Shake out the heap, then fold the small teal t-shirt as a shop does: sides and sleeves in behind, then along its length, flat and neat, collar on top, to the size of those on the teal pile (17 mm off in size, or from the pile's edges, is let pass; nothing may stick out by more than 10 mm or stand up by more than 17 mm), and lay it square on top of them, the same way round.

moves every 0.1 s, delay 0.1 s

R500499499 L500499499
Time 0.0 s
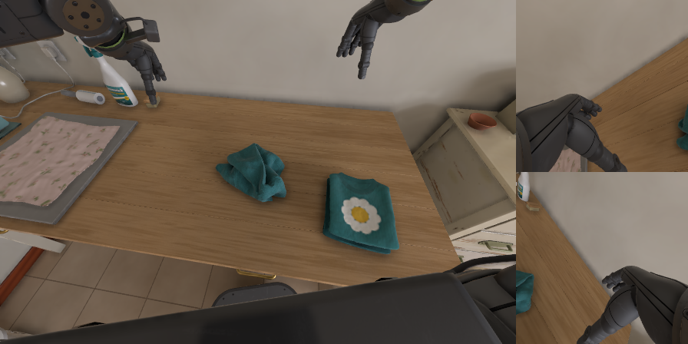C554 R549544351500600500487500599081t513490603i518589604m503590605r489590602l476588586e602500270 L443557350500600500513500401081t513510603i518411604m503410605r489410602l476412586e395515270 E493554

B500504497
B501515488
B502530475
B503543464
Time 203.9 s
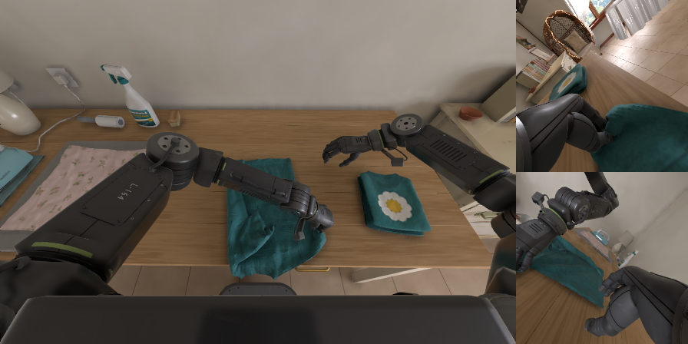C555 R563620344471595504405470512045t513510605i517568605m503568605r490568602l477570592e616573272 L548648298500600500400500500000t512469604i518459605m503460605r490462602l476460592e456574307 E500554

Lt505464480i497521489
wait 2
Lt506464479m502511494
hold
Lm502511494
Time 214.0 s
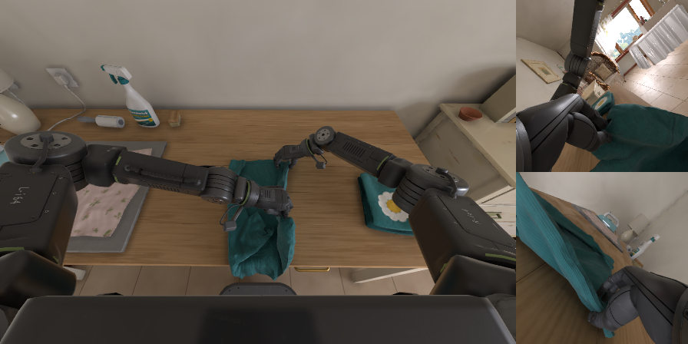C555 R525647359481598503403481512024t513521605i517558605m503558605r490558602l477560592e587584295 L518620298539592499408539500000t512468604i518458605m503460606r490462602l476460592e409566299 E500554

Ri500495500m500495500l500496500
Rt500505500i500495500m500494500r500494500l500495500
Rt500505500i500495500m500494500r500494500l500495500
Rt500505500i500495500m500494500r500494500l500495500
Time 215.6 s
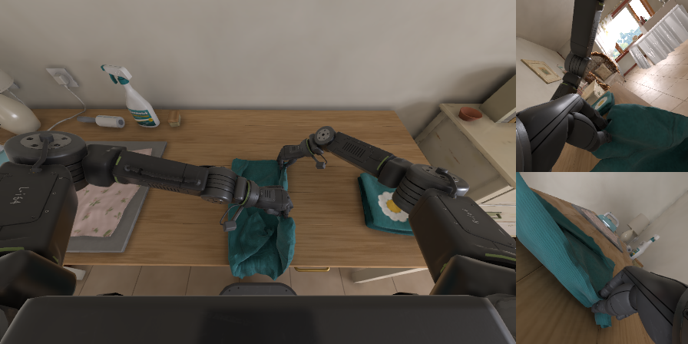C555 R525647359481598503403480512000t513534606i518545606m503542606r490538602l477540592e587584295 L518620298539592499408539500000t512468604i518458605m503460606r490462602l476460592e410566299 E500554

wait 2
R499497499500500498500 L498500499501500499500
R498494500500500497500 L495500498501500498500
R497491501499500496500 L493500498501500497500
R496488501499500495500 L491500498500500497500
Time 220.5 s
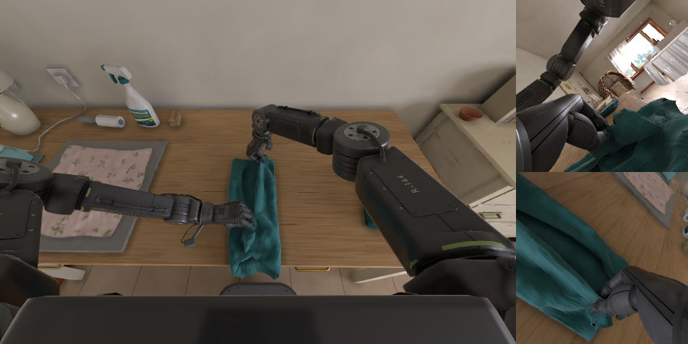C555 R505642362544590497410544507000t514534606i519545606m503542606r490538602l477540592e550569309 L495635296564577500423564500000t512468604i518458606m503460606r490462602l476460592e395568287 E500554

L513491498500500504500
L516491498500500504500
L518491498500500504500
L519491498500500504500
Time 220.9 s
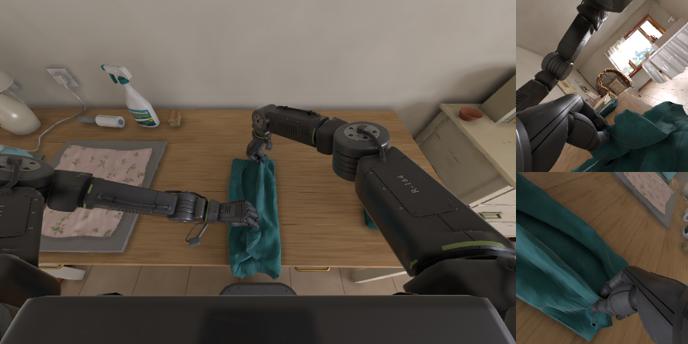C555 R505642362544590497410544507000t514534606i519545606m503542606r490538602l477540592e550569309 L499633296561579500421561500000t512468604i518458606m503460606r490462602l476460592e396568288 E500554

L519492498501500504500
L520493498501500505500
L520495497500500505500
L521495498500500505500
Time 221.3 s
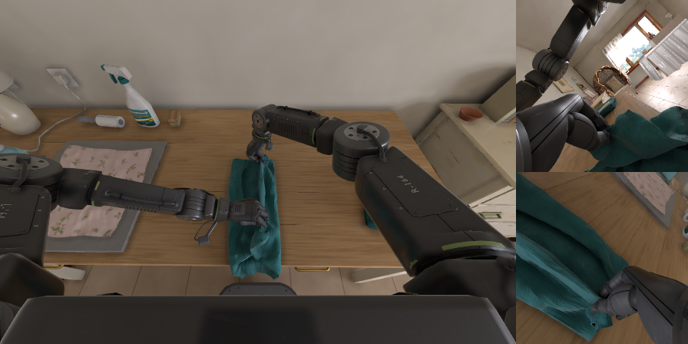C555 R504642362544590497410544507000t514534606i519545606m503542606r490538602l477540592e550569309 L505631296557583500417557500000t512468604i518458606m503460606r490462602l476460592e398569289 E500554

L520496498500500505500
L519496498500500504500
L517497497500500504500
L516498497500500504500
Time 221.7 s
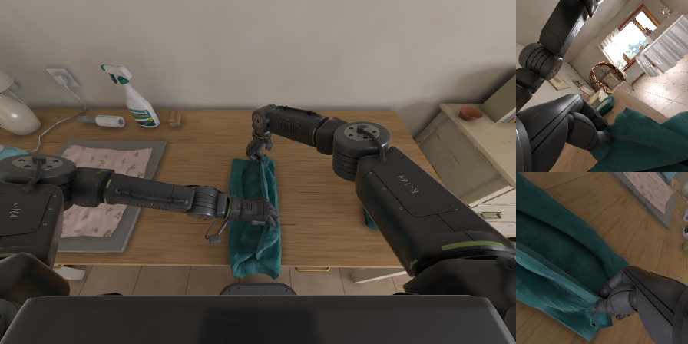C555 R504642362544590497410544507000t514534606i519545606m503542606r490538602l477540592e550569309 L511629295552585500415552500000t512468604i518458606m503460606r490462602l476460592e402572292 E500554

L514498498
L512499498500500503500
hold
hold
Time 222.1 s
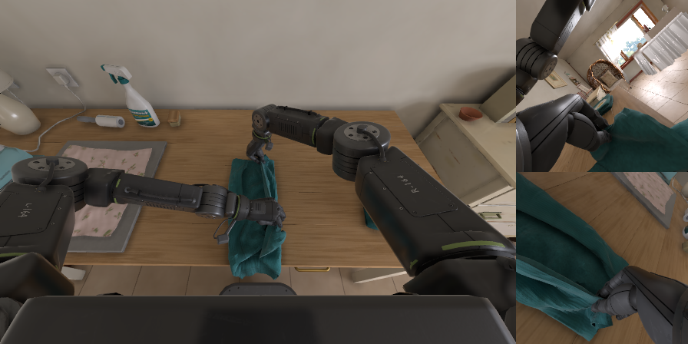C555 R504642362544590497410544507000t514534606i519545606m503542606r490538602l477540592e550569309 L516629295549587500413549500000t512468604i518458606m503460606r490462602l476460592e405575293 E500554

L502499499
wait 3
L498501498501500499500
L495502498501500498500
L492503497500500497500
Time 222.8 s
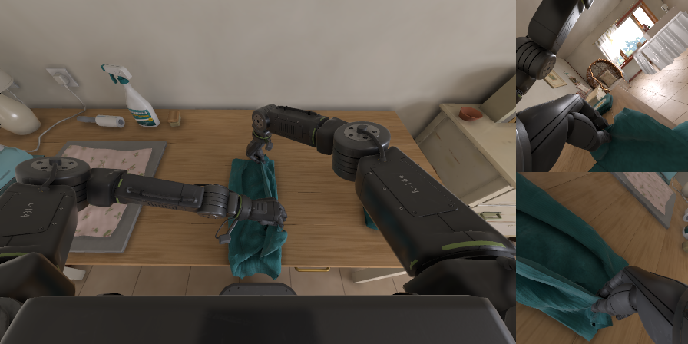C555 R504642362544590497410544507000t514534606i519545606m503542606r490538602l477540592e550569309 L516629295548588500412548500000t512468604i518458606m503460606r490462602l476460592e406576293 E500554

L490504497500500497500
L489506497500500496500
L488507497500499496500
L488508498500499495500
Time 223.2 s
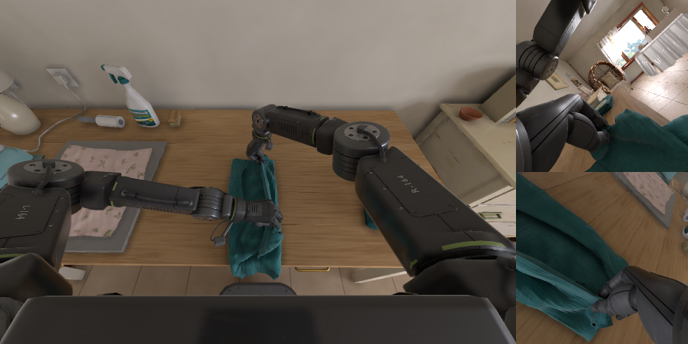C555 R504642362544590497410544507000t514534606i519545606m503542606r490538602l477540592e550569309 L513631294551586500414551501000t512468604i518458606m503460606r490462602l476460592e403575291 E500554

L488509497500500495500
L488509498500500495500
L488509498500500495500
L489510498500500495500
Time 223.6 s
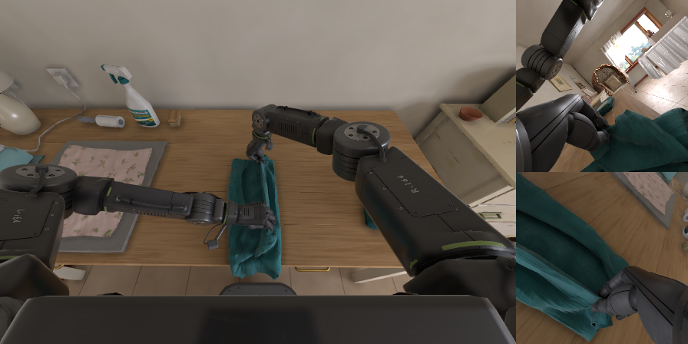C555 R505642362544590497410544507000t514534606i519545606m503542606r490538602l477540592e550569309 L510633294556583501417556500000t512468604i518458606m503460606r490462602l476460592e401576289 E500554

L489510498500500495500
L490510498500500495500
L491508498500500496500
L494507498500500497500
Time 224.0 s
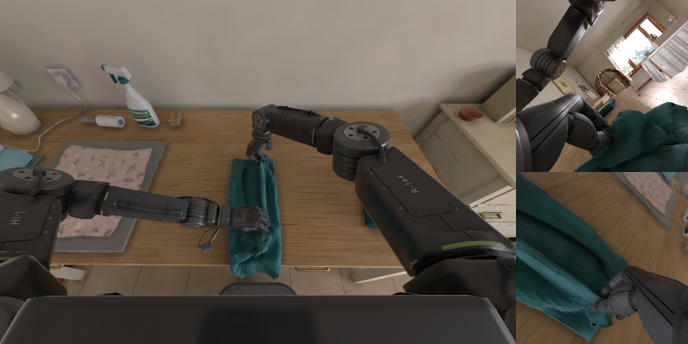C555 R504642362544590497410544507000t514534606i519545606m503542606r490538602l477540592e550569309 L505637294561579500421561500000t512468604i518458606m503460606r490462602l476460592e399576287 E500554

L495506498500500497500
Le503499503
hold
L501500499
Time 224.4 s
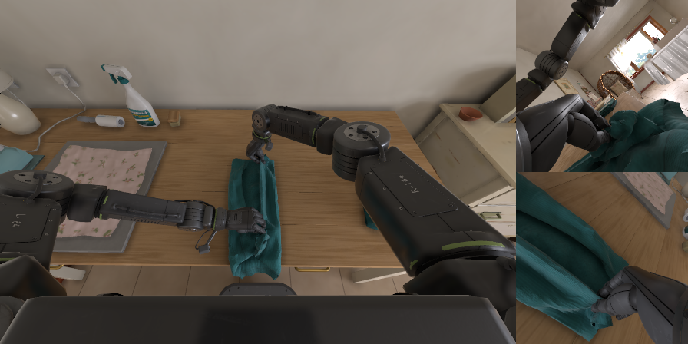C555 R505642362544590497410544507000t514534606i519545606m503542606r490538602l477540592e550569309 L503639293564577500423564500000t512468604i518458606m503460606r490462602l476460592e399577286 E500554

hold
hold
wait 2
R502497499500500501500 L501496500500500501500
R504496499500500502500 L502491500500500503500
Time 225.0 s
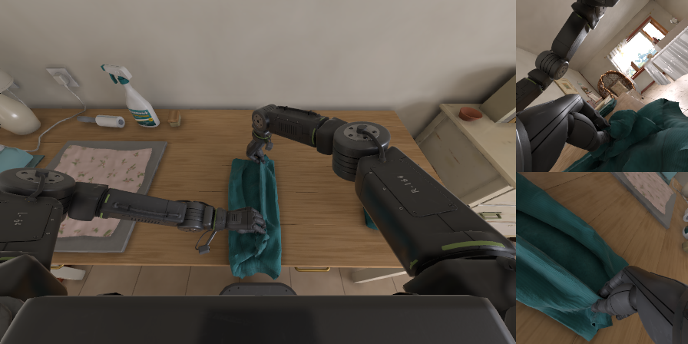C555 R504642362544590497410544507000t514534606i519545606m503542606r490538602l477540592e550569309 L503639293564576500424564500000t512468604i518458606m503460606r490462602l476460592e399576287 E500554

R506494499500500503500 L504487501500501504500
R507494498500499504500 L506485501500501505500
R508493498500499504500 L507485501500501506500
R508493499500500504500 L508484502500500507500
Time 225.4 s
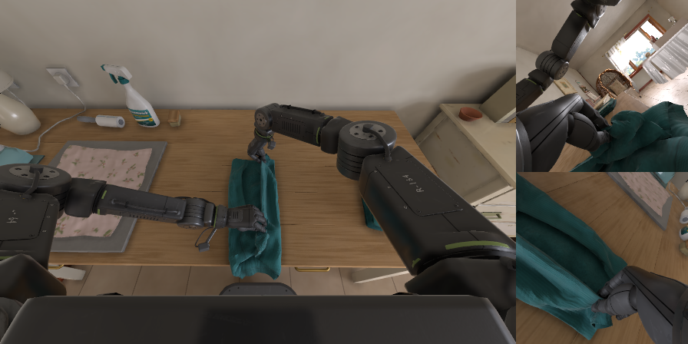C555 R505641362542591497409542507000t514534606i519545606m503542606r490538602l477540592e553568309 L504636294562578500422562500000t512468604i518458606m503460606r490462602l476460592e399574288 E500554

R509493499500500505500 L509484502501500507500
R509493499500500505500 L510484501501500507500
R510494498500500506500 L512485501500500508500
R510495498501501506500 L515486501500500509500
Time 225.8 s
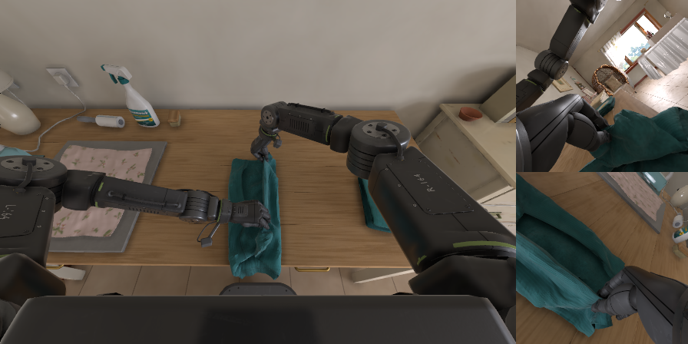C555 R508639362536593497407536506000t514534606i519545606m503542606r490538602l477540592e559568309 L506631295555583500417555501000t512468604i518458606m503460606r490462602l476460592e399571290 E500554

R511496498501501506500 L519488502500500509500
R511496498501501507500 L523488502500500509500
R512496498500501507500 L526489502500500509500
R512496498500501507500 L528490501501500510500
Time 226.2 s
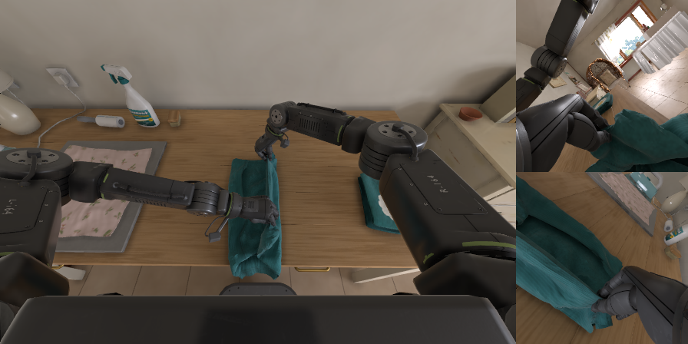C555 R511637361530596498405530507000t514534606i519545606m503542606r490538602l477540592e565568308 L512627296546589500411546500000t512468604i518458606m503460606r490462602l476460592e403569293 E500554

R512496498500501507500 L528492501501500510500
R511497498501501507500 L528495501500500510500
R511498498501501507500 L527499501500500510500
R510499498501501507500e515502495 L526502501500500511500
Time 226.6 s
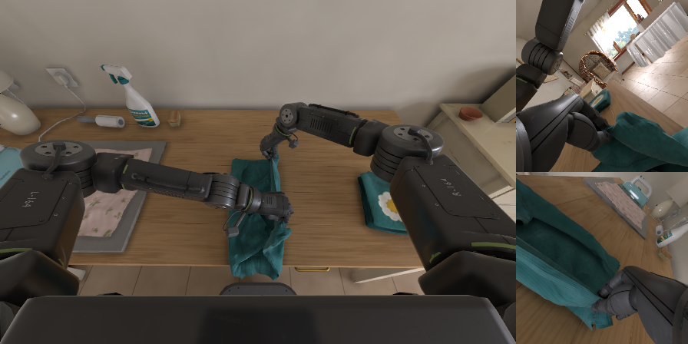C555 R514637361522598498403522508000t514534606i519545606m503542606r490538602l477540592e572569306 L520625297536593500407536501000t512468604i518458606m503460606r490462602l476460592e412570299 E500554

R510500498501501507500 L525506501501500511500
R509501498500501507500 L524509501501500511500
R509501498500501507500 L523511501501499510500
R508502498501501507500 L522512501500499510500
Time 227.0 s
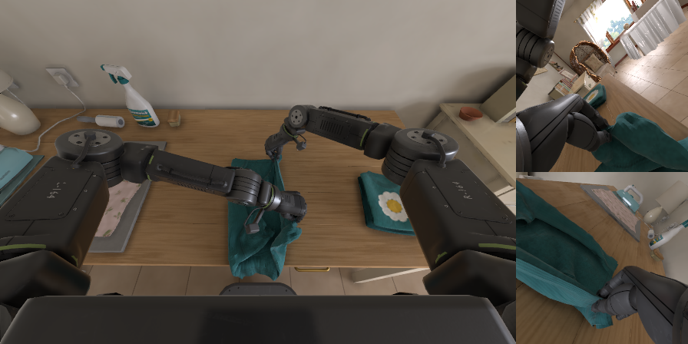C555 R517636361515599499402515510000t514534606i519545606m503542606r490538602l477540592e577570305 L527626297525597500403525501000t512468604i518458606m503460606r490462602l476460592e424569305 E500554

R508502498501501507500 L521513500500500510500
R507502498501501507500 L520513500500500510500
R508502498501501507500 L518513499501500509500
R507502498501501506500 L516512499501500509500
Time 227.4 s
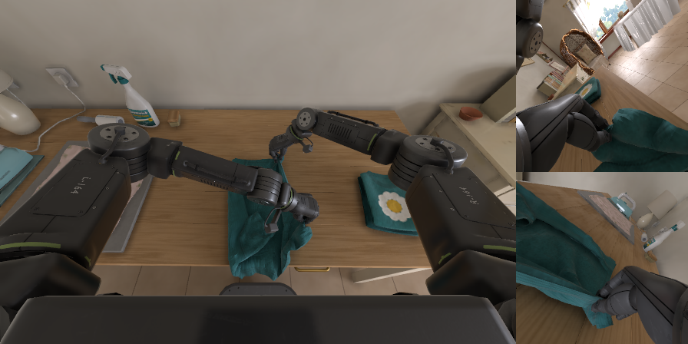C555 R520637361506600499401506511000t514534606i519545606m503542606r490538602l477540592e581572302 L535631298512599500401512500000t512468604i518458605m503460606r490462602l476460592e436569308 E500554

R507503498501501506500 L514513499501500508500
R507503499501500506500 L513513499500500508500
R506503499500500505500 L512513498500500507500
R507504499500500505500 L511512498500500507500
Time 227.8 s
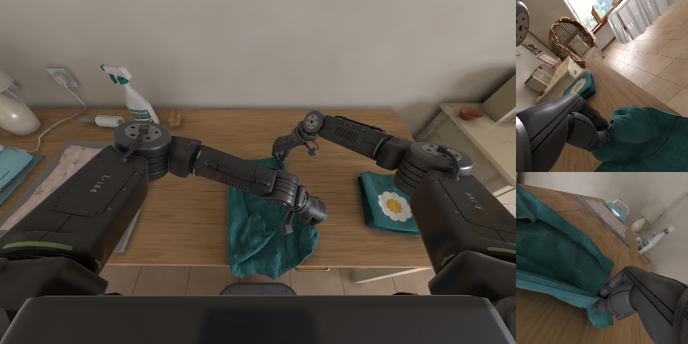C555 R522638361499600500401499512000t514534606i519545606m503542606r490538602l477540592e584575300 L539635298503600500400503500000t512468604i518458605m503460606r490462602l476460592e446569309 E500554

R506504499500500504500 L509512498500500506500
R505505498501500504500 L508511499500500506500
R504503499501500503500 L507511499501500505500
R504503499501500503500 L506509499501500504500
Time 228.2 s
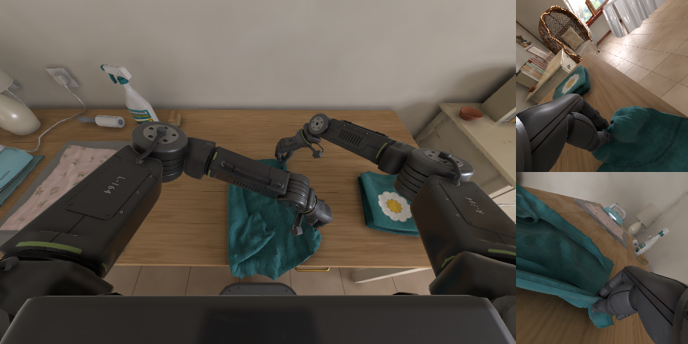C555 R524640361493600500401493512000t514534606i519545606m503542606r490538602l477540592e585577299 L543640298494600500400494500000t512468604i518458605m503460606r490462602l476460592e453569308 E500554

L503506499501500503500
hold
hold
L499499499500500500500
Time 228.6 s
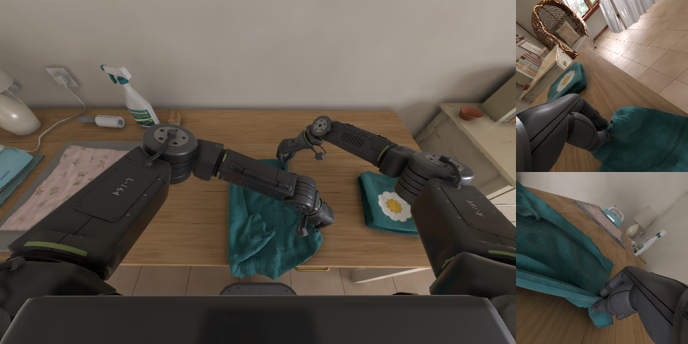C555 R525641361490600501401490512000t514534606i519545606m503542606r490538602l477540592e586578298 L545642298490599501401490500000t512468604i518458605m503460606r490462602l476460592e457570308 E500554

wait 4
L499500499
R497499498 L497500499
hold
hold
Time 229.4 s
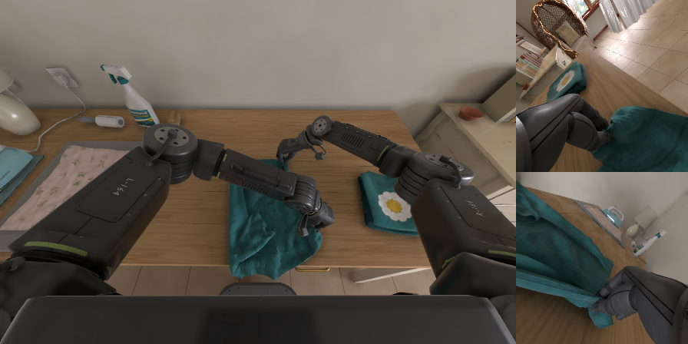C555 R525641361490600501401490512000t514534606i519545606m503542606r490538602l477540592e586578298 L545642298490599501401490500000t512468604i518458605m503460606r490462602l476460592e457570308 E500554

hold
R499499499
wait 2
R498498499 L498498499500500499500
R498497499500500499500 L498496499500500497500
R497496499500500497500 L497495499500500496500
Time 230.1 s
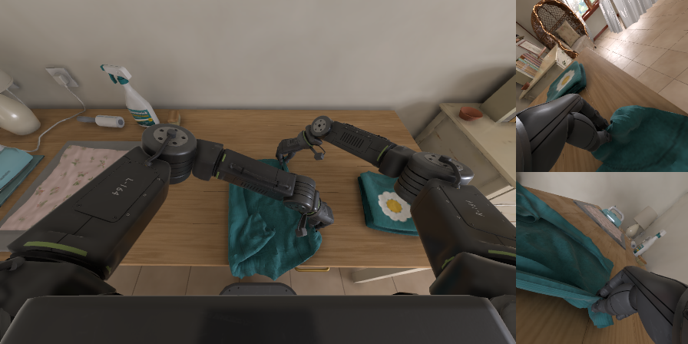C555 R525641361490600501401490512000t514534606i519545606m503542606r490538602l477540592e586578298 L544642298490599501401490500000t512468604i518458605m503460606r490462602l476460592e456570308 E500554

R497496499 L496494498500500495500
R496496499499500496500 L495494498500500495500
R496496499499500496500 L494493498500500495500
R495496499499500496500 L494493499500500494500
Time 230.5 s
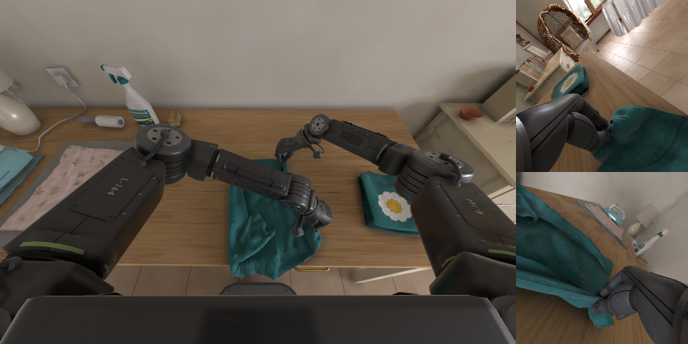C555 R524640361493600501401493512000t514534606i519545606m503542606r490538602l477540592e586577298 L544641298495600501400495500000t512468604i518458605m503460606r490462602l476460592e453570308 E500554

R495496500500501496500 L493492499500500493500
R494496499500501495500 L492492498500500493500
R494496499500500495500 L491492498500500493500
R493496499499500494500 L490492498499500492500
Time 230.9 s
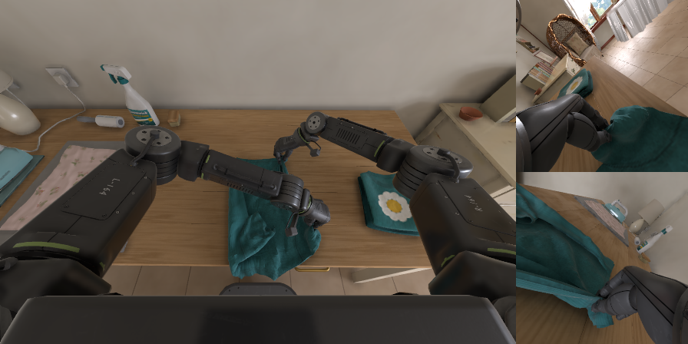C555 R523639361498600500401498512000t514534606i519545606m503542606r490538602l477540592e584575300 L542638298502600501400502500000t512468604i518458605m503460606r490462602l476460592e448571308 E500554

R493495499499500494500 L490492498499500492500
R492496499499500494500 L489491498500500492500
R492496499500499494500 L488491498500500491500
R491496500500499494500e487491508 L486491498500500491500
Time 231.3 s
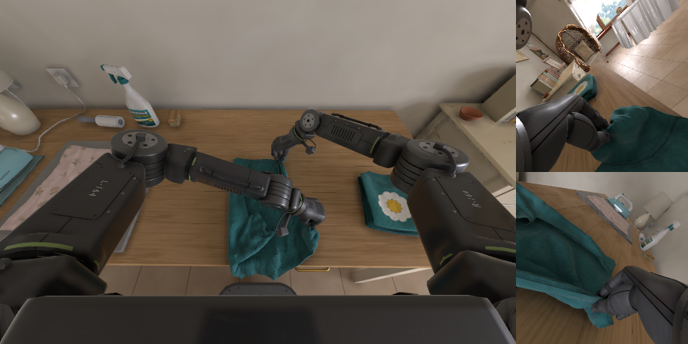C555 R521638361505600499401505512000t514534606i519545606m503542606r490538602l477540592e582573302 L539636297511599500401511500000t512468604i518458606m503460606r490462602l476460592e441573307 E500554

R490497499500499494500 L485491497500500491500
R489497499499499494500 L483490497500500491500
R489497499499499494500 L482490497500500490500
R489497499499499494500 L480490497500500490500
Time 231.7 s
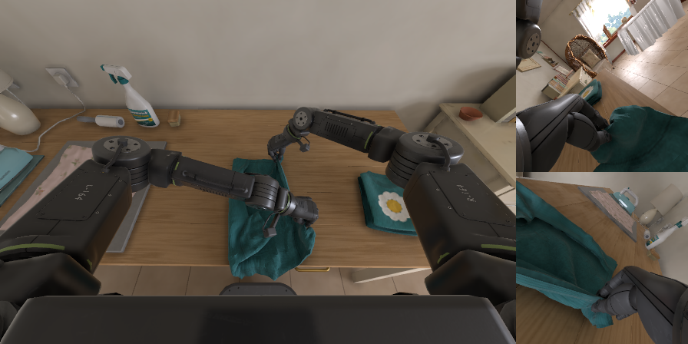C555 R518637361512599499401512511000t514534606i519545606m503542606r490538602l477540592e578570304 L535633297521598500402521500000t512468604i518458606m503460606r490462602l476460592e432575305 E500554

R489498500500499493500 L479492497500500490500
R489499499500498493500 L479493497500500491500
R489500499500499493500 L479495496500500491500
R490500499500499494500 L479497496500500491500
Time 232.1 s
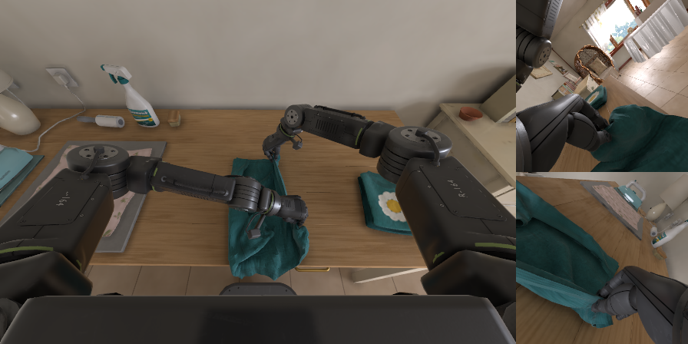C555 R515637361519598498402519510000t514534606i519545606m503542606r490538602l477540592e573569306 L529630297532595500405532500000t512468604i518458606m503460606r490462602l476460592e421576301 E500554

R490500499499499494500 L479499496500500490500
R491501500499499494500 L478501496499500490500
R491502500500499494500 L478503497500500491500
R491503499500499494500 L478504498500500491500
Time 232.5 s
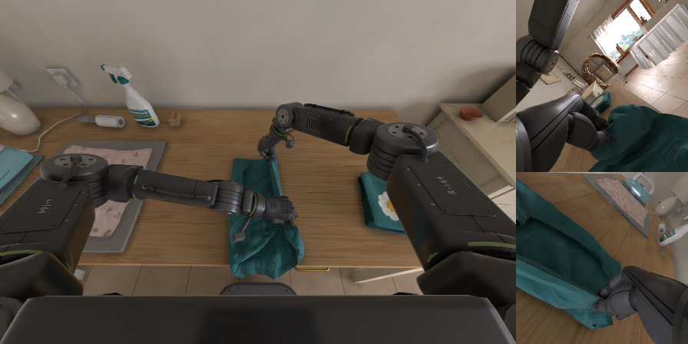C555 R512637361526597497404526508000t514534606i519545606m503542606r490538602l477540592e568568308 L522629296543590500410543500000t512468604i518458606m503460606r490462602l476460592e412578296 E500554

R491503499500499494500 L478505497500500492500
R491502499500499494500 L479505497500500492500
R491502499500500495500 L480506497500500493500
R491503498500500495500 L482506497500500493500
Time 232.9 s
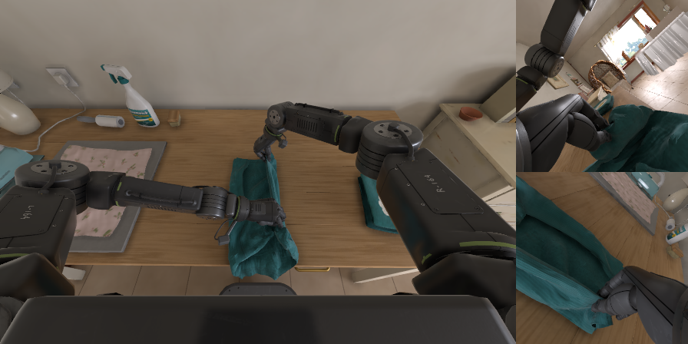C555 R509638361533595497406533507000t514534606i519545606m503542606r490538602l477540592e562568309 L515630295551586500414551500000t512468604i518458606m503460606r490462602l476460592e404577292 E500554

R492504498500500495500 L484507497500500493500
R492505499500500495500 L485508497500501494500
R493504499500500496500 L486509498500501494500
R493504499500500496500 L488510498500500495500
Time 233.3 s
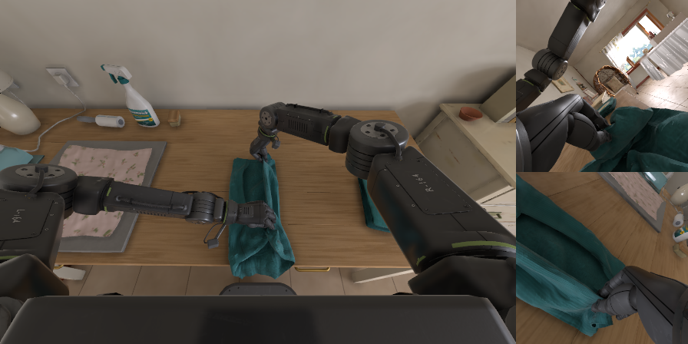C555 R506640361538592497408538507000t514534606i519545606m503542606r490538602l477540592e557568309 L509632295558581500419558500000t512468604i518458606m503460606r490462602l476460592e400576289 E500554

R494504499500500497500 L489511498500500496500
R495504498500500497500 L490510497500500496500
R496504498500500497500 L491509498500500497500
R497502498 L494506498
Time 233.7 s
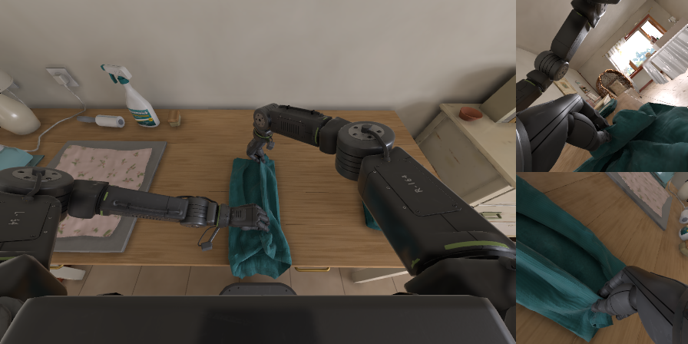C555 R504641362542591497409542507000t514534606i519545606m503542606r490538602l477540592e552569309 L505636294563578500422563500000t512467604i518458606m503460606r490462602l476460592e399576287 E500554

L498503498500500499500
R500499499
hold
L501499499
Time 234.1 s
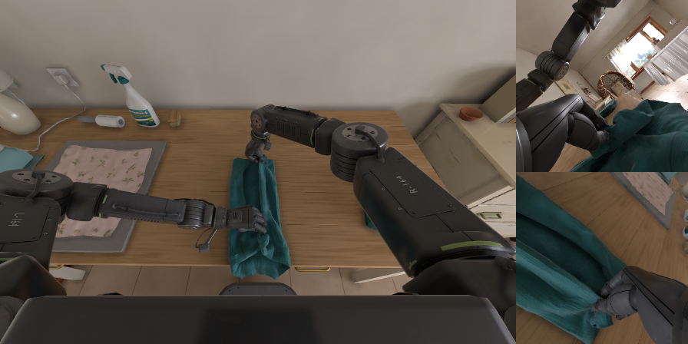C555 R503642361544590497410544507000t514534606i519545606m503542606r490538602l477540592e549569309 L504637294564577500423564500000t512467604i518458606m503460606r490462602l476460592e398576286 E500554

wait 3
R503499499 L502500499
L503500500
hold
hold
